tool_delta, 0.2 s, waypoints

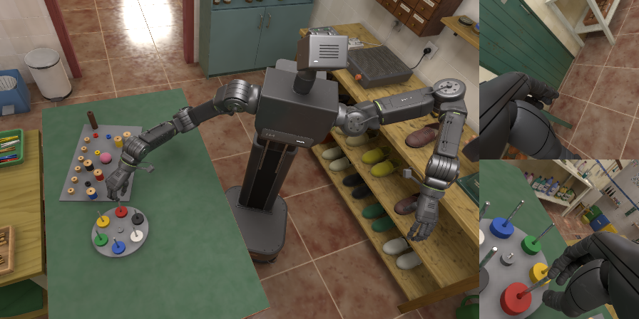R -321 1038 574, -10 98 -15, -57 -18 -80, 13, tips 13 26 104, 20 51 105, 6 52 105, -8 33 56, -18 33 50. L 642 823 421, 0 100 0, 18 0 98, 81, tips 13 10 103, 18 -89 104, 3 -90 105, -11 -90 102, -24 -88 86. Base. Camera 1156, 10 79 60, 99 -12 0

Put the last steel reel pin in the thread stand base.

R499499515501500500501t500500500i500500500m500500500r500500500l500500500 L500500500 B500500500
